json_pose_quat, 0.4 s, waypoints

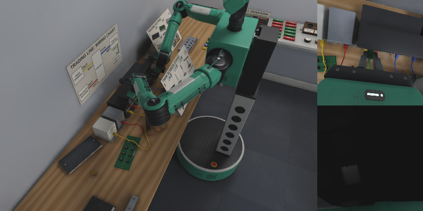R 517 -8 42, 25 0 -97, 0 -100 0, 19. L 524 359 140, 34 -1 -94, 0 -100 1, 19. Base. Camera -44 1183 1192, 28 -60 -75, -91 -41 -1
{"right": {"position": [0.517, -0.008, 0.042], "rotation": [0.002, -0.992, -0.002, -0.128], "gripper": 0.019}, "left": {"position": [0.524, 0.359, 0.140], "rotation": [0.004, 0.985, 0.002, 0.171], "gripper": 0.019}, "base": [0.000, 0.000, 0.000]}

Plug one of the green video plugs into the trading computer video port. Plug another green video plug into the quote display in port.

{"right": {"position": [0.518, -0.008, 0.041], "rotation": [0.002, -0.991, -0.002, -0.134], "gripper": 0.000}, "left": {"position": [0.526, 0.359, 0.141], "rotation": [0.004, 0.984, 0.002, 0.179], "gripper": 0.000}, "base": [0.000, 0.000, -0.001]}
